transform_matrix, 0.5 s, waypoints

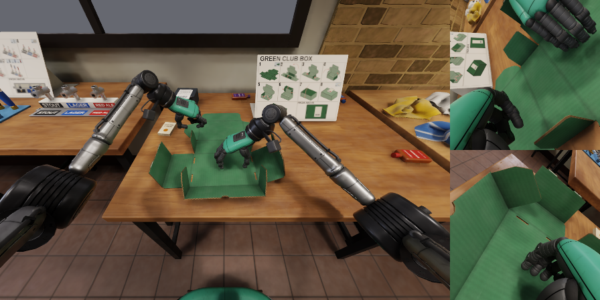R 521 -30 31, -1 0 -100, 2 100 0, 66, tips 15 6 124, 21 87 125, 4 88 125, -13 88 121, -28 90 109. L 669 129 82, 26 2 -96, -7 100 0, 19, tips 17 -23 106, 17 -71 108, 6 -44 75, -10 -40 66, -21 -39 60. Base. Head 0 32. Camera 182 0 440, 71 0 -70, 0 -100 0
right matrix: -1.000 0.017 -0.009 0.521 0.017 1.000 0.001 -0.030 0.009 0.001 -1.000 0.031; gripper: 0.066; thumb: 0.015 0.006 0.124; index: 0.021 0.087 0.125; middle: 0.004 0.088 0.125; ring: -0.013 0.088 0.121; little: -0.028 0.090 0.109
left matrix: -0.962 -0.074 0.261 0.669 -0.071 0.997 0.023 0.129 -0.262 0.004 -0.965 0.082; gripper: 0.019; thumb: 0.017 -0.023 0.106; index: 0.017 -0.071 0.108; middle: 0.006 -0.044 0.075; ring: -0.010 -0.040 0.066; little: -0.021 -0.039 0.060
base: 0.000 0.000 0.000
head: -0.001 0.564

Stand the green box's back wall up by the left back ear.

right matrix: -1.000 0.017 -0.010 0.521 0.017 1.000 0.001 -0.030 0.010 0.001 -1.000 0.029; middle: 0.004 0.087 0.125; little: -0.028 0.091 0.109
left matrix: -0.962 -0.075 0.261 0.669 -0.071 0.997 0.024 0.127 -0.262 0.004 -0.965 0.077; gripper: 0.014; thumb: 0.017 -0.028 0.106; index: 0.017 -0.066 0.108
